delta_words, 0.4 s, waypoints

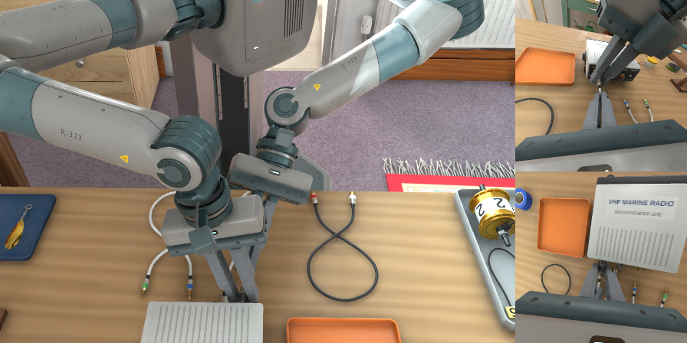R -20 620 390, 25 96 -13, -97 25 1, 17. L -18 627 447, -26 57 -78, -94 -34 7, 4. Camera 677, 0 69 73, 100 0 0

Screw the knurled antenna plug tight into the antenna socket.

R down 1 tipright 34 close 5 L right 0 tipaway 0 close 4
